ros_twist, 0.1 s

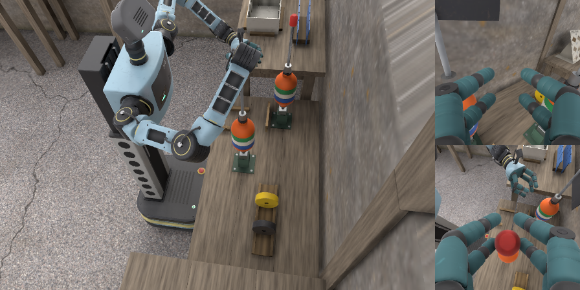R 421 10 1284, -18 69 -71, 97 25 0, 14, tips 19 -15 131, 19 15 131, -19 20 131, -19 -20 132. L 450 254 1061, 74 -65 -18, -64 -76 11, 30, tips 19 23 131, 19 -23 131, -19 -23 131, -19 23 131. Base. Camera 556 -884 2125, -16 53 -83, 98 16 -8

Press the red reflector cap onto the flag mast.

right_twist: {linear: {x: -0.001, y: 0.002, z: -0.034}, angular: {x: -0.04, y: 0.01, z: 0.00}}
right_gripper: {position: 0.006}
right_thumb: {thumb_x: 0.000, thumb_y: 0.015, thumb_z: 0.000}
right_index: {index_x: 0.000, index_y: -0.014, index_z: 0.000}
right_middle: {middle_x: 0.000, middle_y: 0.014, middle_z: 0.000}
right_ring: {ring_x: 0.000, ring_y: -0.011, ring_z: 0.000}
left_twist: {linear: {x: 0.000, y: 0.000, z: 0.000}, angular: {x: 0.00, y: 0.00, z: 0.00}}
left_gripper: {position: 0.031}
left_thumb: {thumb_x: 0.000, thumb_y: 0.000, thumb_z: 0.000}
left_index: {index_x: 0.000, index_y: 0.000, index_z: 0.000}
left_middle: {middle_x: 0.000, middle_y: 0.000, middle_z: 0.000}
left_ring: {ring_x: 0.000, ring_y: 0.000, ring_z: 0.000}
cmd_vel: {linear: {x: 0.000, y: 0.000}, angular: {z: 0.00}}
